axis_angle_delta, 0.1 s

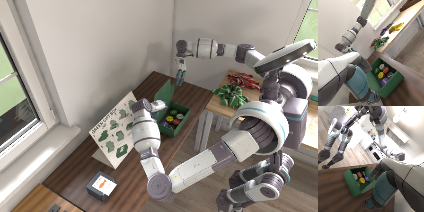R 724 -214 213, 2 35 -94, -62 74 26, 80, tips 21 8 153, 30 108 155, 6 108 155. L 621 154 212, 17 -23 -96, 10 97 -21, 80, tips 21 -7 153, 30 -108 155, 6 -108 154. Base. Camera -60 1040 1361, 44 -57 -69, -79 -62 1

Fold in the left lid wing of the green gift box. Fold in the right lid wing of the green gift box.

right position: 0.0 0.0 0.0; rotation: 0.59 0.80 0.13 0.1; gripper: 8.0; thumb: 0.0 0.0 0.0; index: 0.0 0.0 0.0; middle: 0.0 -0.1 0.0
left position: 2.2 2.0 0.0; rotation: -0.20 -0.07 -0.98 8.7; gripper: 8.0; thumb: 0.0 -0.1 0.0; index: 0.0 0.0 0.0; middle: 0.0 0.0 0.0
base: 0.0 0.0 0.0
